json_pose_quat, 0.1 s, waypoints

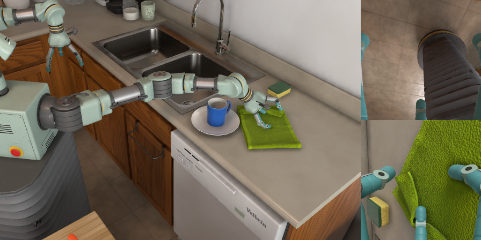R 346 -937 37, 20 -70 -68, -7 68 -73, 81, tips 0 -47 147, 44 25 146, -41 24 146. L 489 -13 130, 0 0 -100, 0 -100 0, 142, tips 0 82 147, 71 -41 147, -71 -41 147. Camera -858 -703 936, 78 9 -62, 12 -99 1
{"right": {"position": [0.346, -0.937, 0.037], "rotation": [0.079, -0.075, 0.913, -0.392], "gripper": 0.081, "thumb": [0.000, -0.047, 0.147], "index": [0.044, 0.025, 0.146], "middle": [-0.041, 0.024, 0.146]}, "left": {"position": [0.489, -0.013, 0.130], "rotation": [0.001, -1.000, -0.001, 0.001], "gripper": 0.142, "thumb": [0.000, 0.082, 0.147], "index": [0.071, -0.041, 0.147], "middle": [-0.071, -0.041, 0.147]}}

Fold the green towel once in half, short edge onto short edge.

{"right": {"position": [0.348, -0.938, 0.035], "rotation": [0.086, -0.071, 0.913, -0.393], "gripper": 0.094, "thumb": [0.000, -0.051, 0.147], "index": [0.054, 0.037, 0.146], "middle": [-0.043, 0.026, 0.146]}}
